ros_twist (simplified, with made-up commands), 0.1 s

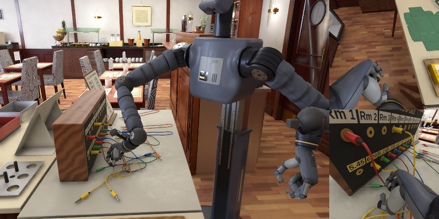R 512 -237 39, 50 -12 -86, -26 -97 -1, 11, tips 17 29 106, 18 65 107, 7 44 74, -10 40 66, -21 39 59. L 301 446 189, 26 -50 -82, -31 -85 42, 11, tips 18 -29 107, 18 -66 107, 6 -43 74, -10 -41 66, -21 -39 60. Camera 979 690 635, -62 -72 -31, -76 65 1

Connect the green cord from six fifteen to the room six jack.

right_twist: {linear: {x: 0.060, y: 0.155, z: -0.019}, angular: {x: -0.08, y: -0.10, z: 0.00}}
right_gripper: {position: 0.011}
right_thumb: {thumb_x: 0.000, thumb_y: 0.000, thumb_z: 0.000}
right_index: {index_x: 0.000, index_y: 0.000, index_z: 0.000}
right_middle: {middle_x: 0.000, middle_y: 0.000, middle_z: 0.000}
right_ring: {ring_x: 0.000, ring_y: 0.000, ring_z: 0.000}
right_little: {little_x: 0.000, little_y: 0.000, little_z: 0.000}
left_twist: {linear: {x: 0.000, y: 0.000, z: 0.000}, angular: {x: 0.00, y: 0.00, z: 0.00}}
left_gripper: {position: 0.011}
left_thumb: {thumb_x: 0.000, thumb_y: 0.000, thumb_z: 0.000}
left_index: {index_x: 0.000, index_y: 0.000, index_z: 0.000}
left_middle: {middle_x: 0.000, middle_y: 0.000, middle_z: 0.000}
left_ring: {ring_x: 0.000, ring_y: 0.000, ring_z: 0.000}
left_little: {little_x: 0.000, little_y: 0.000, little_z: 0.000}
